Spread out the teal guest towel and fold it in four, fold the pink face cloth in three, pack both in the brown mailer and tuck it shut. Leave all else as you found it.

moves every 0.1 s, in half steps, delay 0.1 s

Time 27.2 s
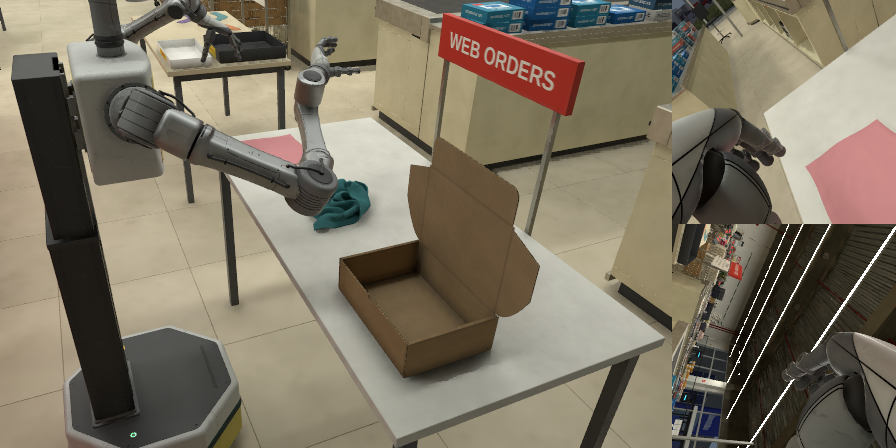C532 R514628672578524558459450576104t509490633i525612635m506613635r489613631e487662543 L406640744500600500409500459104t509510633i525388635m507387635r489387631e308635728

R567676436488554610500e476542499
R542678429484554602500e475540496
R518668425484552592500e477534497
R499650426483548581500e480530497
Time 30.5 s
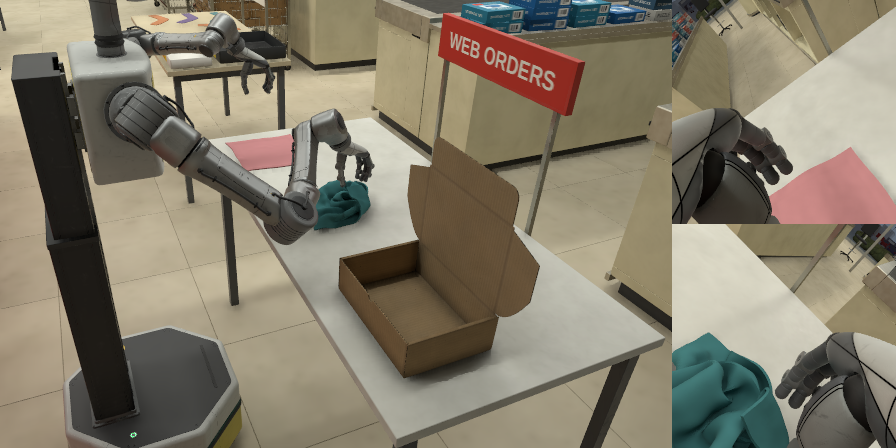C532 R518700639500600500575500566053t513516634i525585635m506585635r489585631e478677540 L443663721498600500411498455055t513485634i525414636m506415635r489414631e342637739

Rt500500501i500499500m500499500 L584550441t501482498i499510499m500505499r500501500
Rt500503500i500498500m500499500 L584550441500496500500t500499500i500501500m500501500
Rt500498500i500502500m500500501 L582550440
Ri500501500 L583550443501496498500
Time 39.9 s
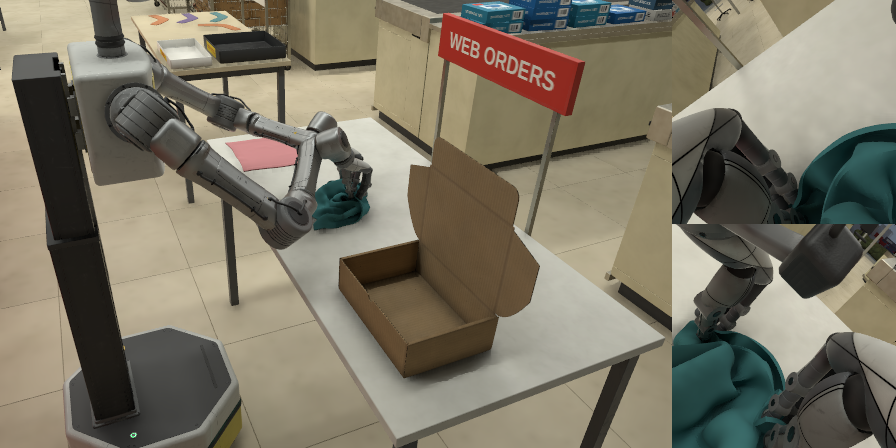C532 R521712641500600500576500565000t516538636i527553635m507556638r489552632e475681542 L518721677497600498415496447003t516467635i524448635m506449636r489449632e414672697

R510438490500490500500t503527490e530464491 L495434509t502477493
R528430476500476497500t503527490 L493420522502504497500t502477493
R548432464501462496500t503527490 L493414535504506495500t502477493e494462541
R564432456501452496500t503527490 L492412547503508492500t502477492e489458547
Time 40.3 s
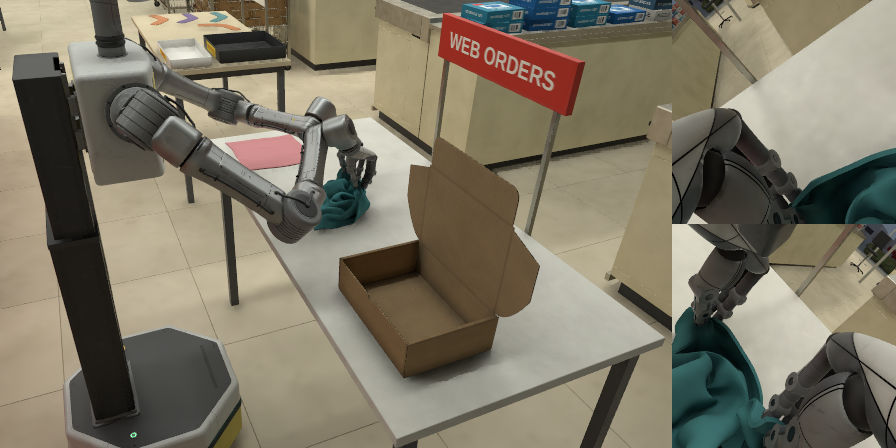C532 R527699637502600500564498576000t516538636i527553635m507556638r489552632e482672536 L518706681499600500413499450003t516467635i524447635m506448636r489449632e414666703

R570432453499448494500t503527490 L491410551503508492500t502477492e486456547
R570428453501448493500t503527490 L491410554503508492500t502477492
R570428456503452492500t503527490 L494412554503508492500t502477492
R569424460503458492500t503527490 L501410551505508491500t502477492
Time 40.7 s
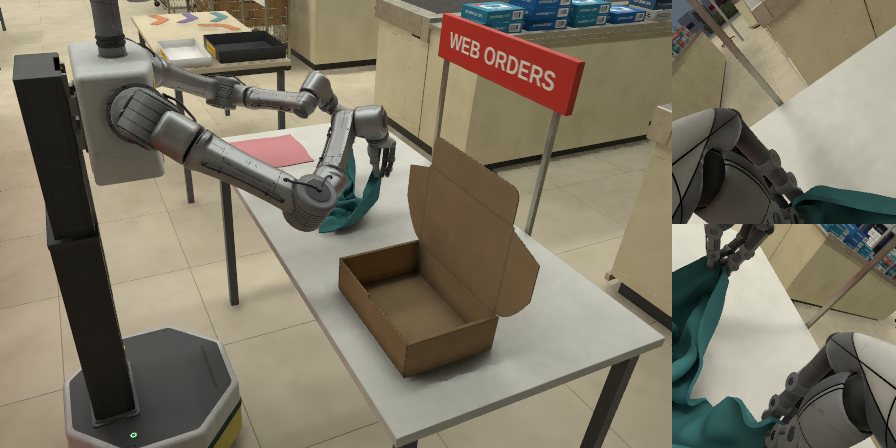C532 R541686628507600502533496594000t516539636i527553635m507556638r489552632e490656528 L517688692505600502411506455002t516466635i524447635m506448636r489449632e410657713

R568422464502466491500t503526490 L506410551505506491500t502477492
R565420472503474490500t503526490 L512410550505504491500t502478492
R563418478504480488500t503526490 L518410549506504489500t502478492e505450519
R562414485504488488500t503526490 L523410548507502488500t502478492e509450515
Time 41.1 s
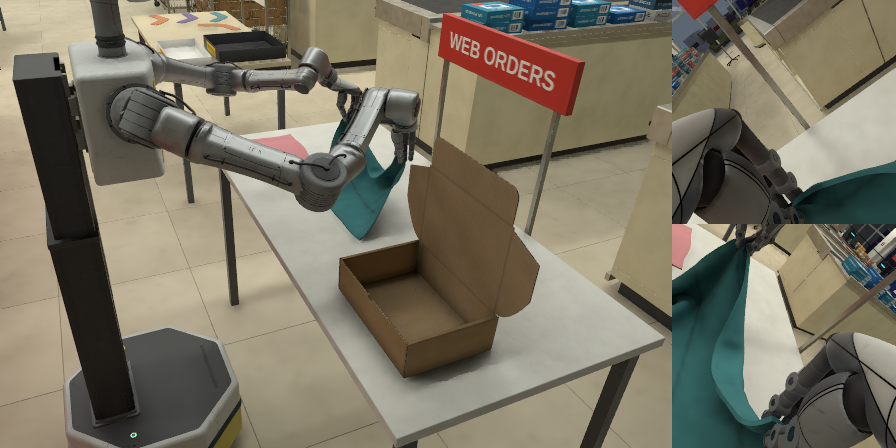C532 R556670622513599506513493599000t516539636i527553635m507556638r489552632e495643528 L520670703512599506410513459002t516466634i524447635m506448636r489449632e409648718

R560410488504492488500t503526490 L529408548505502486500t502478493
R557410491505496486500t503526490 L533408546505502486500t502478493
R558410494505500486500t503526490 L533410546505500486500t502478493
R555414495505502486500t503526490 L531412545505500486500t502478493
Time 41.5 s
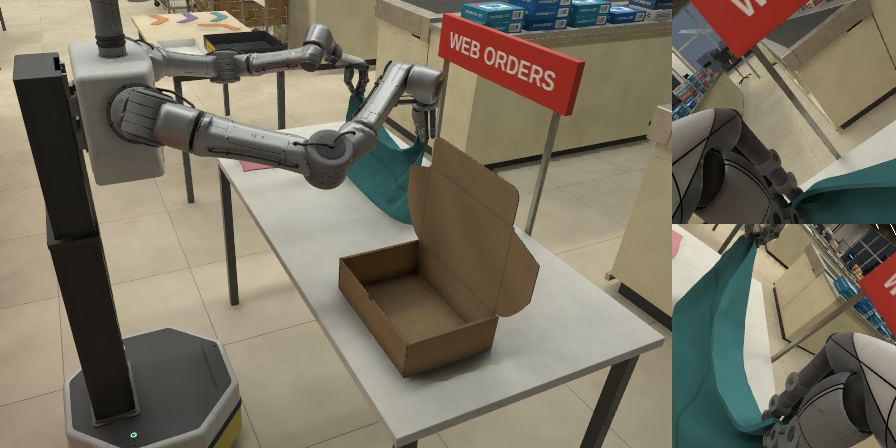C532 R569652621521597510508488599000t516539636i527553635m507556638r489552632e498631533 L527651713521597509411523460002t516466634i524447635m506448636r489449632e412638719

R548420497505502486500t503526490 L529420540505500486500t502478493
R535440497503500490500t503526490 L522438530506500489500t502478493
R521460499502500494500t503526490 L512460517503500492500t502478493
R507480498501500496500t503526490 L504482508t502478493i497514494
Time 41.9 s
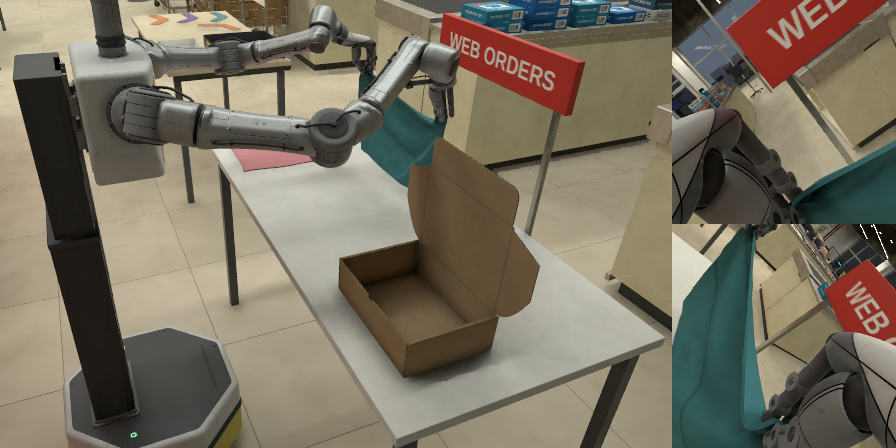C532 R578639621527595513508485599000t516539636i527553635m507556638r489552632e500623538 L532639720527595512413530461002t516465634i525446636m506447636r489449632e415632719

Rt503526490 Lt502478493
Rt503526490 L497498500501498498500t502479493
Rt503526490 Lt502478493i495512495
Rt503526490 Lt502478493
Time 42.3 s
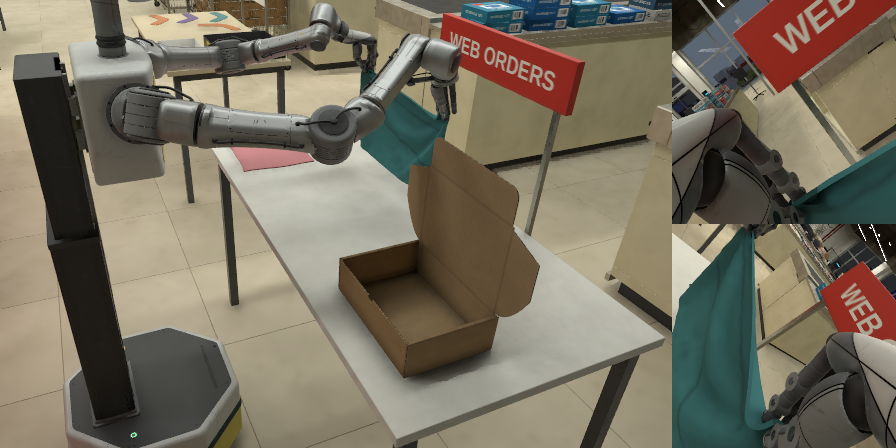C532 R578638621528595513507485599000t516539636i527553635m507556638r489552632e500622538 L533638720528595513413531461001t516465634i526448635m506447636r489449632e415632719

R498498499t503526490 Lt502478493
Rt503526490 Lt502478493
Rt503526490 L497498498t502478493
Rt503526490 L495496496t502478493
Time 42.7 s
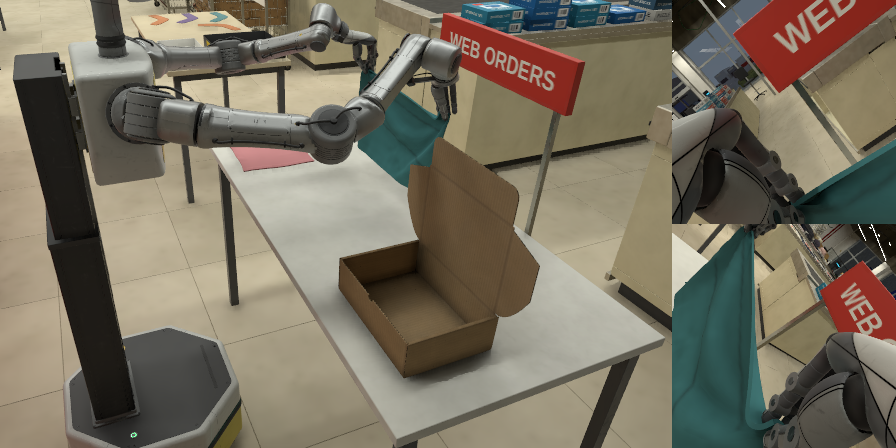C532 R578638621528595513507485599000t516539636i527553635m507556638r489552632e500622538 L533638720528595513413531461001t516465635i525448635m506447636r489449632e415632719

Rt503526490 Lt502478492
Rt503526490 Lt502478492
Rt503526490 L497498500t502478492
Rt503526490 Lt502478492
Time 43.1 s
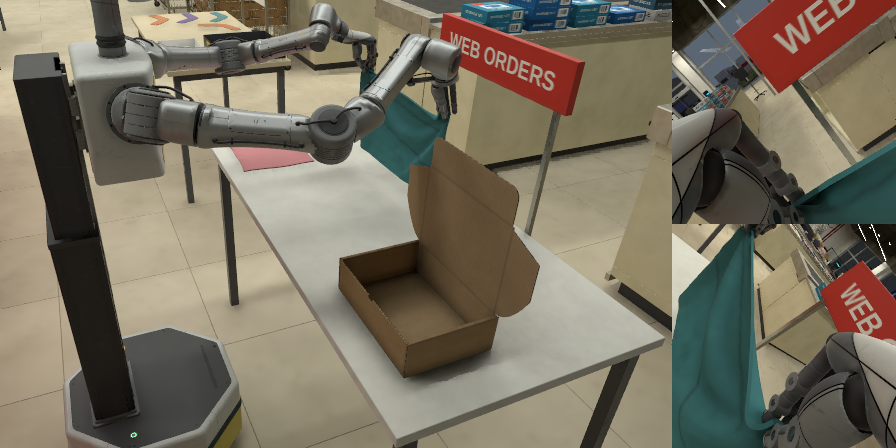C532 R578638621528595513507485599000t516539636i527553635m507556638r489552632e500622538 L533638720528595513413531461001t516465635i525448635m506447636r489449632e415632719

Rt503526490 Lt502478493
Rt503526490 Lt502478493
Rt503526490 Lt502478493
Rt503526490 Lt502478492
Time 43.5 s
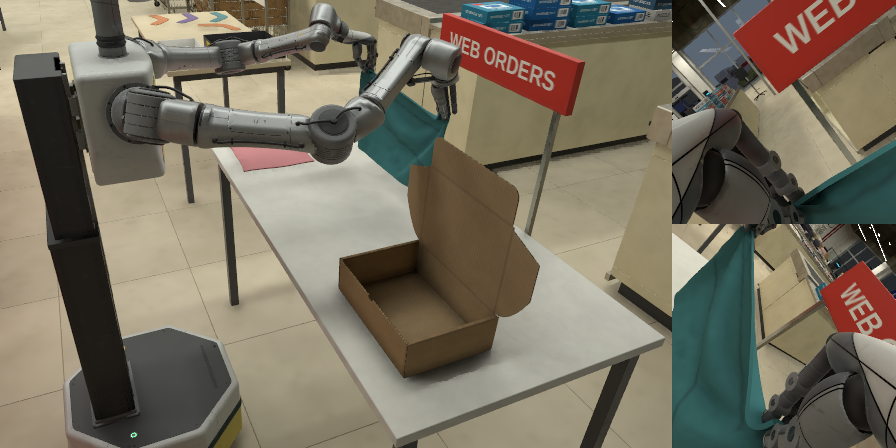C532 R578638621528595513507485599000t516539636i527553635m507556638r489552632e500622538 L533638720528595513413531461001t516465635i525447635m506447636r489449632e415632719

R496498499t503526490 Lt502478492
Rt503526490 Lt502478492
Rt503526490 Lt502478492
Rt503526490 Lt502478492
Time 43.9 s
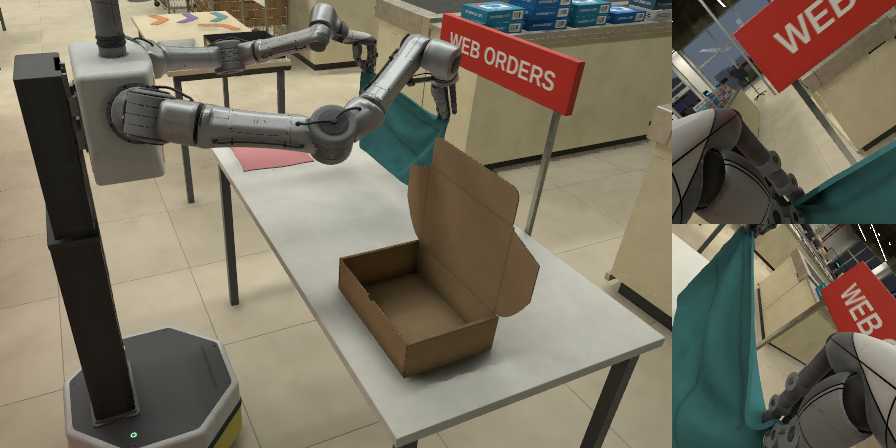C532 R578638621528595513507485599000t516539636i527553635m507556638r489552632e500622538 L533638720528595513413531461001t516465635i525448635m506447636r489449632e415632719

Rt503526490 Lt502478493
Rt503526490 Lt502478493
Rt503526490 Lt502478493
Rt503526490 Lt502478492
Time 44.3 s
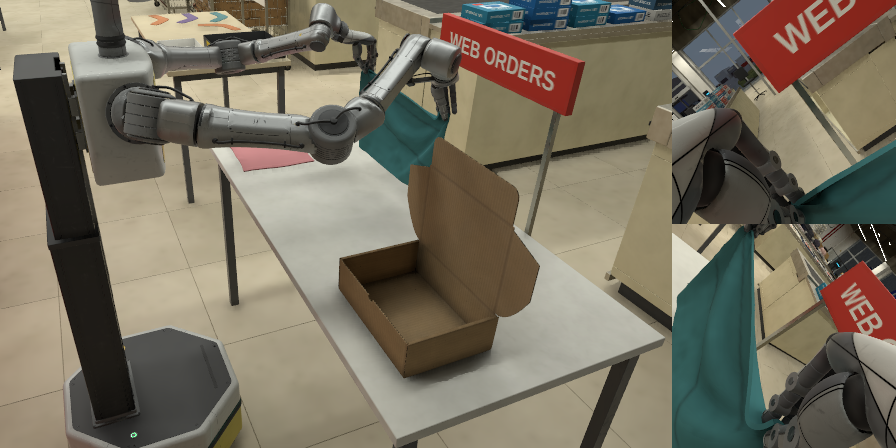C532 R578638621528595513507485599000t516539636i527553635m507556638r489552632e500622538 L533638720528595513413531461001t516465635i525447635m506447636r489449632e415632719

Rt503526490 Lt502478492
Rt503526490 Lt502478492
Rt503526490 Lt502478492
Rt503526490 Lt502478492
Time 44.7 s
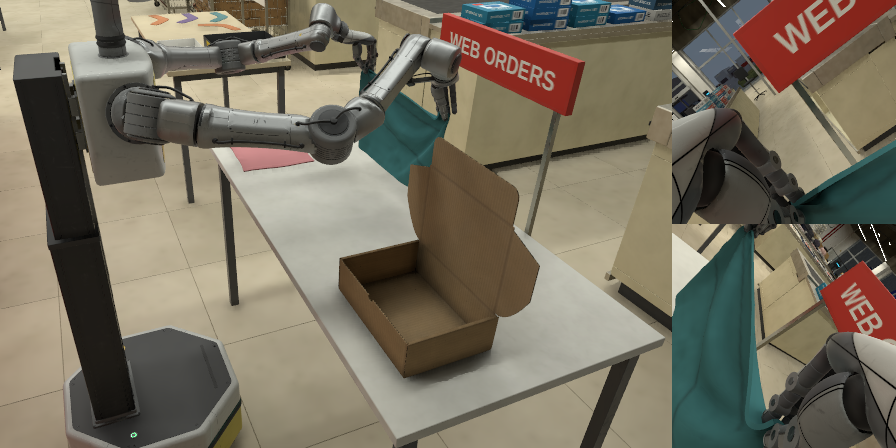C532 R578638621528595513507485599000t516539636i527553635m507556638r489552632e500622538 L533638720528595513413531461001t516465635i525448635m506447636r489449632e415632719

Rt503526490 Lt502478493
Rt503526490 Lt502478493
Rt503526490 Lt502478493
Rt503526490 Lt502478492
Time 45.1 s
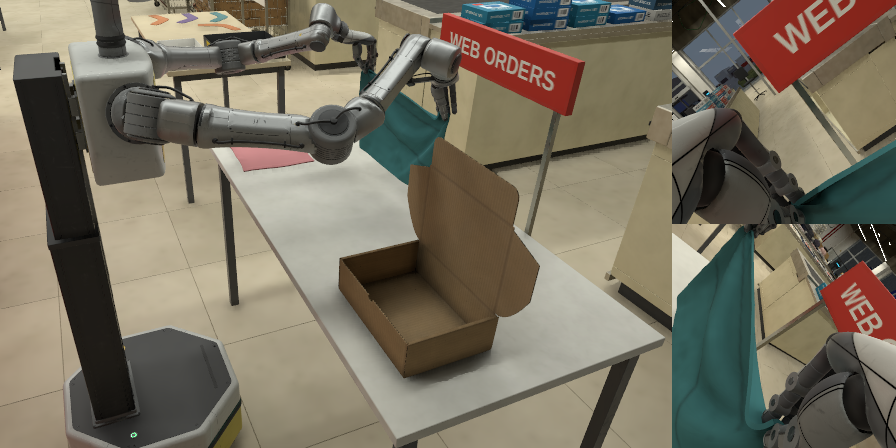C532 R578638621528595513507485599000t516539636i527553635m507556638r489552632e500622538 L533638720528595513413531461001t516465635i525447635m506447636r489449632e415632719

Rt503526490 Lt502478492
Rt503526490 Lt502478492
Rt503526490 Lt502478492
R498502499t503526490 L503502502t502478492
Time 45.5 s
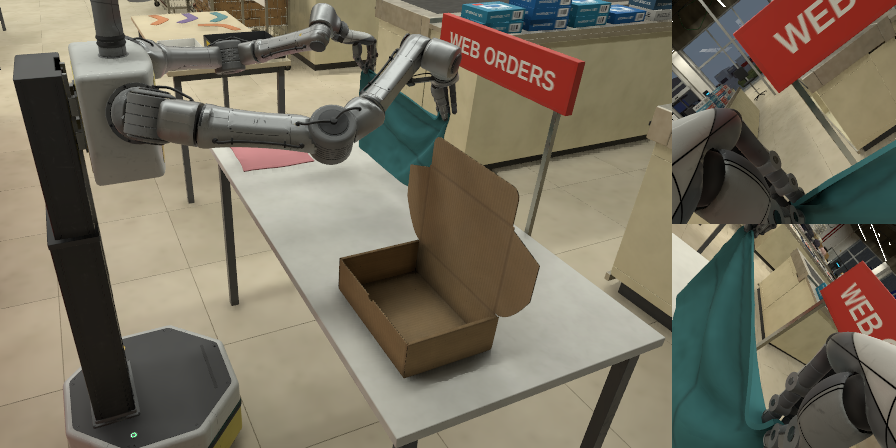C532 R578638621528595513507485599000t516539636i527553635m507556638r489552632e500622538 L533638720528595513413531461001t516465635i525448635m506447636r489449632e415632719

R503510500t503526490 L512510507t502478493
R509526502t503526490 L526524512t502478493
R513540503t503526490 L538540519t502478493
R496550495t503526490 L521552512t502478492e514514485
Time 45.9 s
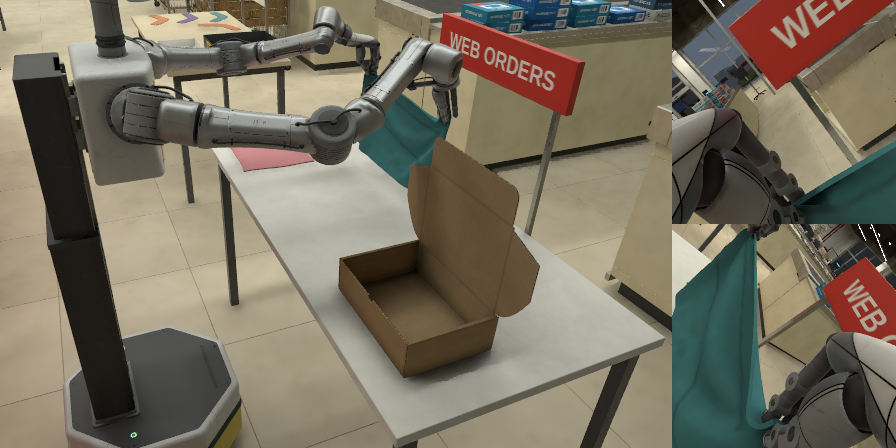C532 R580643621528595513507485599000t516539636i527553635m507556638r489552632e499624540 L538643723528595513413531461001t516465635i525447635m506447636r489449632e418633716

R467556484499500502500t503526490 L488556496500500500500t502478492
R436556471t503526490 L447556477499500502500t502478492
R415554459500500503500t503526490 L417554466t502478492
R405556456499500504500t503526490 L405558462499500504500t502478492
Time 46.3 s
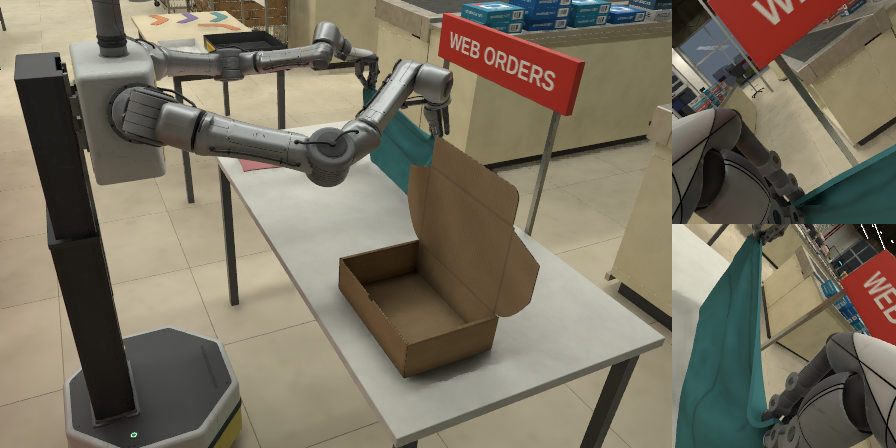C532 R570655617527595512508485599000t516539636i527553635m507556638r489552632e497636527 L530655720527595512413530461001t516465635i525448635m506447636r489449632e410641720

R405560456498500506500t503526490 L405562459498500506500t502478493
R409562460498500506500t503526490e468548424 L409564460t502478493
R409566460498500506500t503526490e465544427 L411566461498500506500t502478493
R409566460498498506500t503526490 L409566460497500508500t502478492e438540515
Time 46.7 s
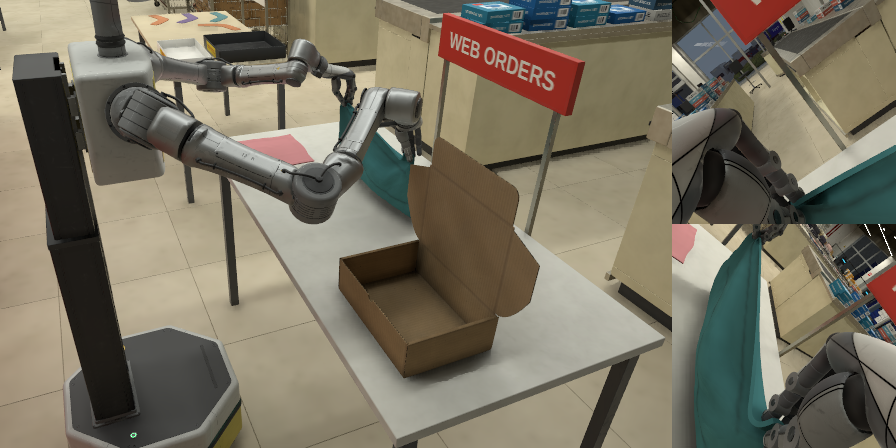C532 R551668608525596511509487599000t516539636i527553635m507556638r489552632e490647509 L512668711525596512412528460001t516465635i525448635m506447636r489449632e396652724

R409566460498498506500t503526490 L408566462497500508500t502478492e437538512
R411566458497500508500t503526490 L408568462497502508500t502478492e435540508
R411568458497500508500t503526490 L411570461497502508500t502478492e438540502
R412570460497500508500t503526490 L413572463497500508500t502478492e440538499
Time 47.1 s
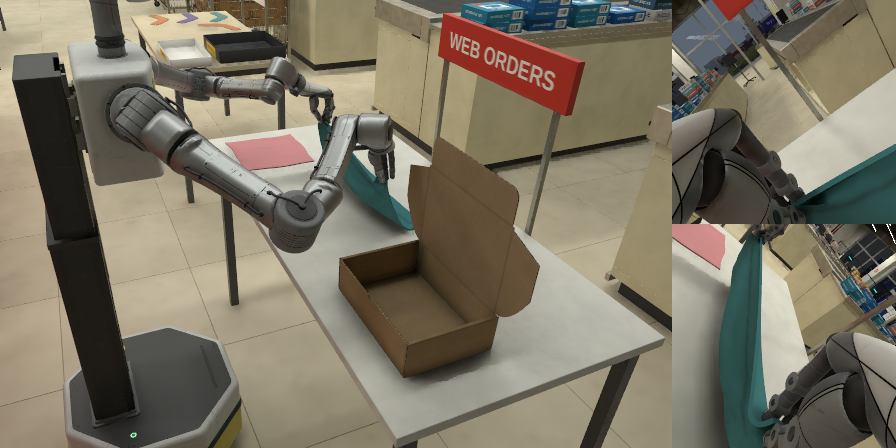C532 R533682600521597509509489599000t516539636i527554635m507556638r489552632e480656496 L493682703521597510411524461001t516465635i525448635m506447636r489449632e382661726

R415572462497500508500t503526490 L414574464495500509500t502478492
R417576463495500509500t503526490 L417576463497500510500t502478492
R420578466496498512500t503526490 L419578465496500512500t502478492
R423578465496498512500t503526490 L422580467496500512500t502478492
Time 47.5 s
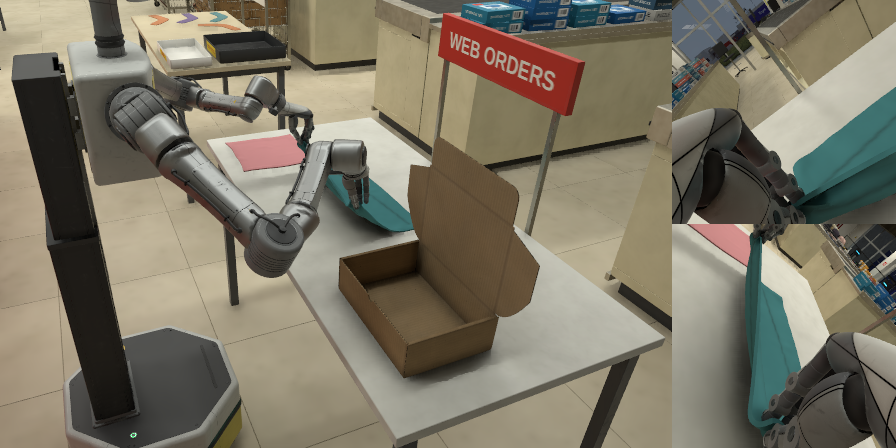C532 R516698592515599507509491599000t516539636i527553635m507556638r489552632e470663486 L476697696516598507410517460001t516465635i525448635m506448636r489449632e369669725

R424580464494500511500t503526490 L423582468494500511500t502478492e446530488
R427574466494500511500t503526490 L426576468494500511500t502477492
R432564470494500511500t503526490 L431564469495500514500t502477492
R438550472494500511500t503526490 L438550472495500514500t502477492
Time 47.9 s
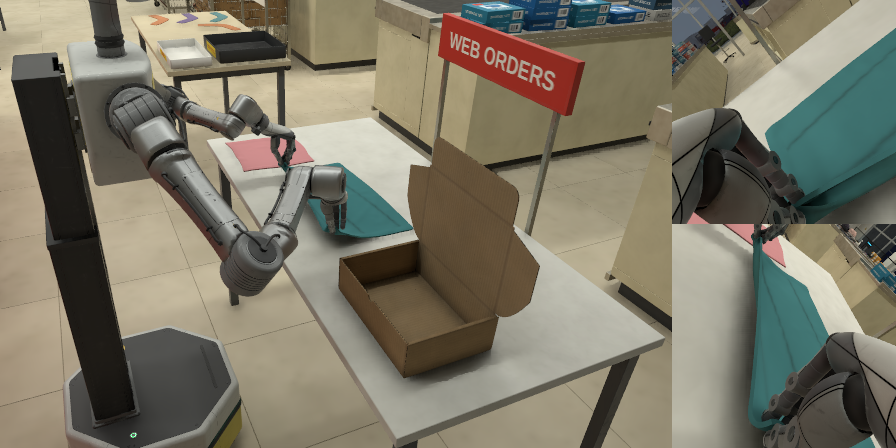C532 R501713585508600504510495599000t516539636i527554635m507556638r489552632e460669479 L461713689508600504409509459001t516465635i525448635m506448636r489449632e358675722

R444538474493500512500t503526490 L446540475495500514500t502477492
R456528481496500512500t503526490 L455528483496500512500t502477492
R470518487497500508500t503526490 L469516488497500508500t502477492
R482508494t502522492i496491496m499492495r500503500 L482508494t502481493i498508496m500503497r500497500
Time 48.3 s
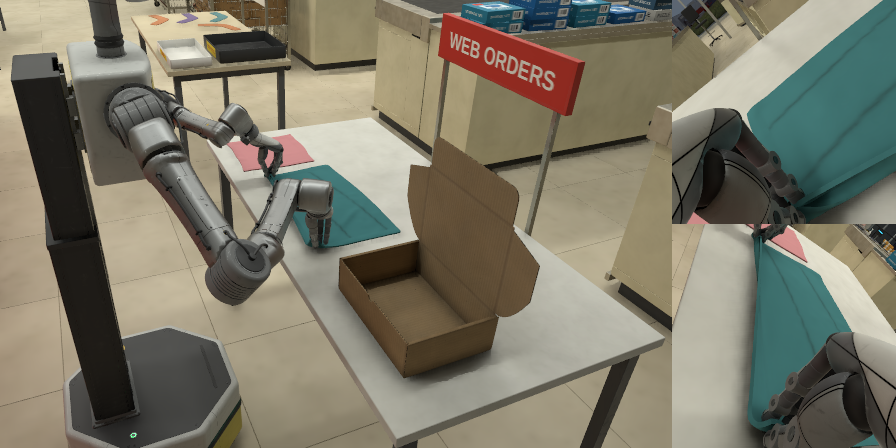C532 R492720581501600501510499599000t516539636i527554635m507556638r489552632e455670476 L452719685501600501409501459001t516466635i525448635m506448636r489449632e352677721

R491502495499500502500t500507497i498505500m500505498r500508500 Lt500493497i500494500m500491499r500492500
Rt498491498i499518500m500517498r500520501 Lt499506499i501481502m500481500r500479502
Rt498485499i499522501m499516499r500524501 Lt498510500i500481500m500477501r500479500
Rt497483500i499519499m499516499r500516499 Lt498513501i499479499m500483500
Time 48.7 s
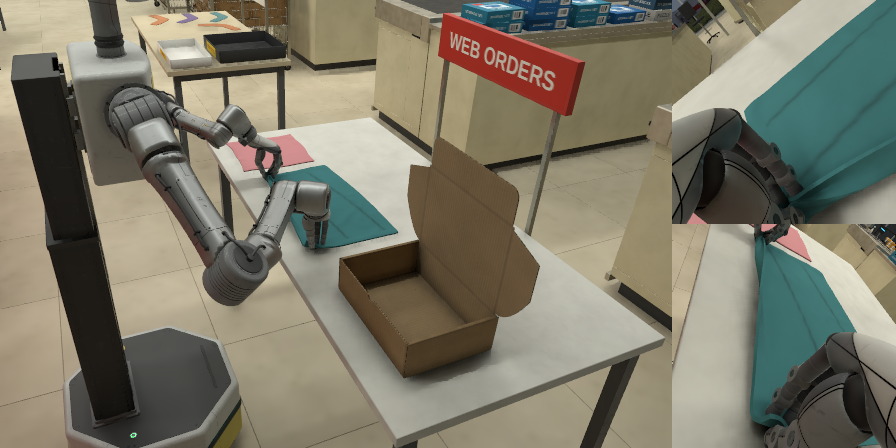C532 R491720581500600500510500599020t516533634i526569636m507570635r489570632e455670475 L451720684500600500409500459021t515469634i526433636m506430636r489431633e352677721

Rt499492500i499508499m500508500r500507499 Lt499506501i499489499m500493500r500492499
Rm500503500 Lt500502500i499495500
Ri500499500 L498498499i500501500
hold
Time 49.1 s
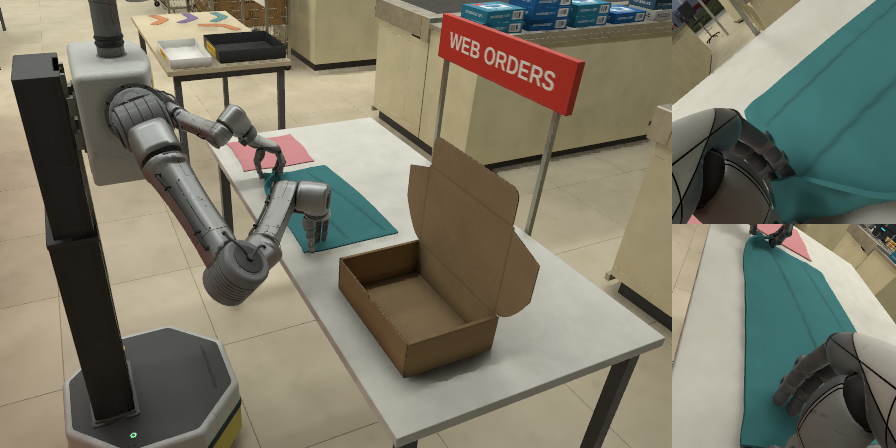C532 R491720581500600500510500599036t514525634i525577635m506577635r489577631e455670475 L451720684500600500409500459036t514475634i525423635m506423636r489423632e352677721

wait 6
R500500497 L491498495499500502500
R498500493 L479498491498500506500
R497498488 L464498485497500510500e494490508
R495496484 L450496479495500514500
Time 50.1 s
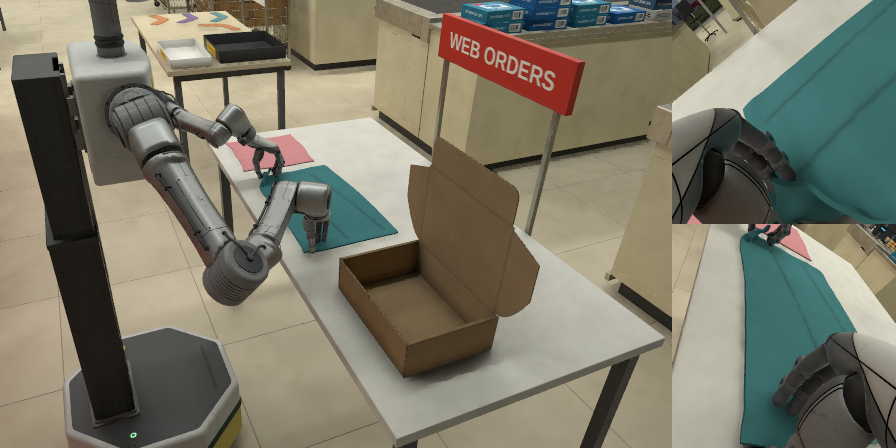C532 R491721580500600500510500599036t514525634i525577635m506577635r489577631e455669474 L448720683498600499409498459036t514475634i525423635m506423636r489423632e351676721

R498496480 L441496475493500515500
R498494480 L441494475493500515500
R496480482 L450480476495500514500
R497464485 L464464482494500511500
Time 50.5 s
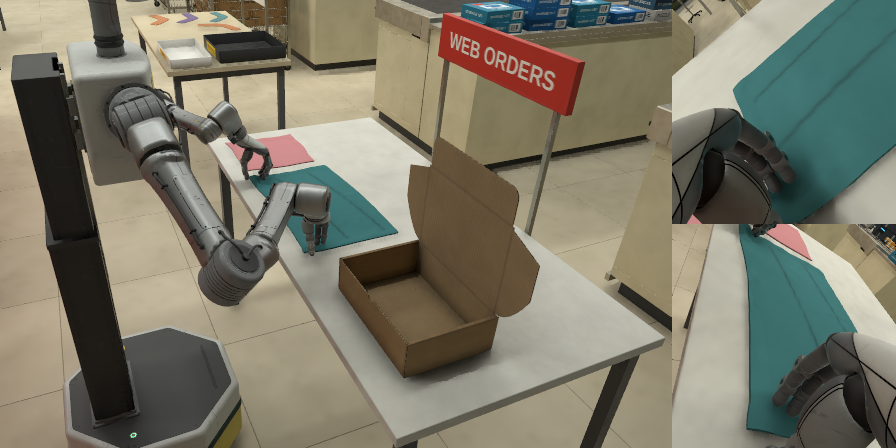C532 R490720576500600500510500599036t514525634i525577635m506577635r489577631e453666471 L437719678488599495410487459036t514475634i525423635m506423636r489423632e347675722

R505448491499504502500 L488448493
R513440500499508502500t500499500i500501500m500502500r500501500 L512440501i500499500m500499500r500499500e521544466
R534452519499520502500t499495500i500505500m500505500r500505500 L542450518501500498500t499504500i500496500m500496500r500496500e531576441
R559472538500534500500t499493500i500507500m500507500r500507500 L568476530502498497500t499507500i500493500m500493500r500493500e549552457
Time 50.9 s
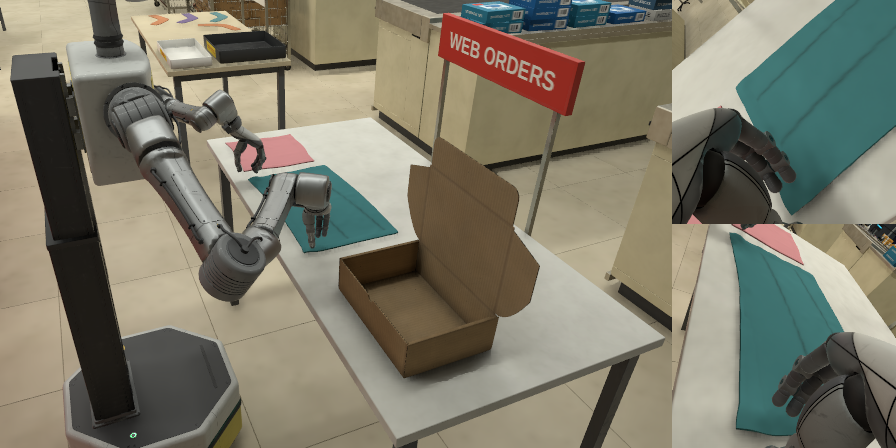C532 R492709575500600500514500599037t514524634i525577635m506578635r489578631e457661470 L436709677485599493410483460036t514476634i525423635m506423636r489422632e351681717

R579492554500544500500 L592492541504498495500t499506500
R589500562497550500500 L604500545505498494500
R591502563497552500500 L606502547503496492500
R588502563498552499500 L604502545505496491500
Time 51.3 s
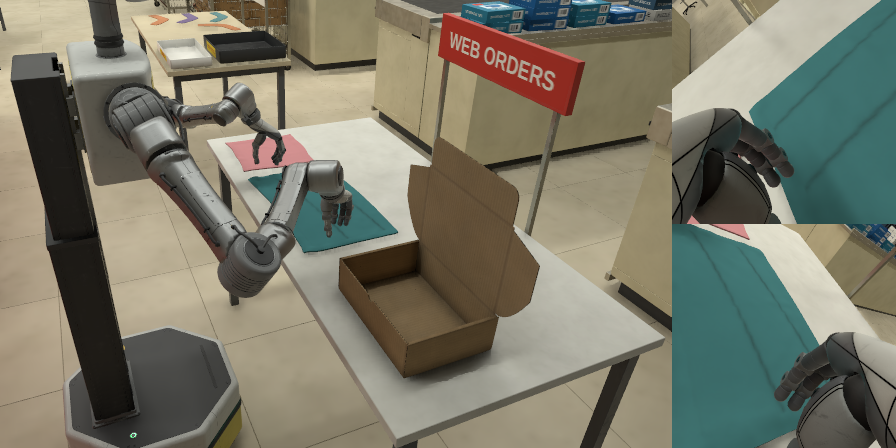C532 R509708586498600499545502589049t513518634i525584635m506584635r489584631e464671487 L455708685487599495410486458049t513482634i525416635m506416636r489416632e365682716

R588502563498552499500 L605500544505498491500
R591502563498552499500 L605502544505498491500
R589502562498552496500 L605502544503498490500
R585504561498550496500 L601502543503498490500e566482490
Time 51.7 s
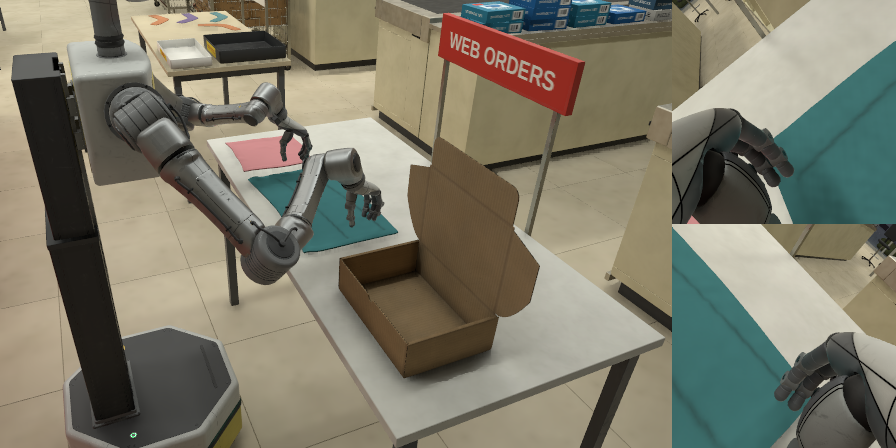C532 R528709599496600499574504567050t513518634i525584635m506584635r489584631e472678509 L477708695492600497411491456050t513482634i525416635m506416636r489416632e379679714

R566502549498540499500 L580500534505498491500e555484492
R544500532498528499500 L553500523e538490494
R523498516500514497500 L527498511e521496493
Le508498496
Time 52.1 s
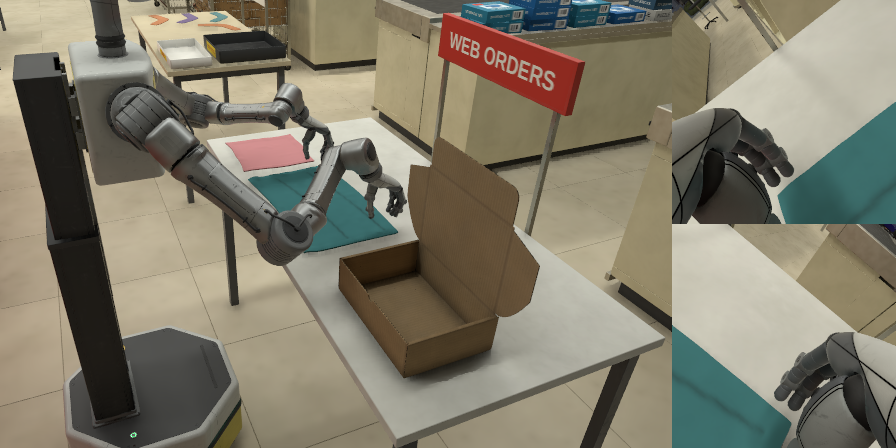C532 R540709608495600499589505546050t513518634i525584635m506584635r489584631e476678522 L492709702495600498411495455050t513482634i525416635m506416636r489416632e387677713

R500498500500502497500
L498500499
hold
hold
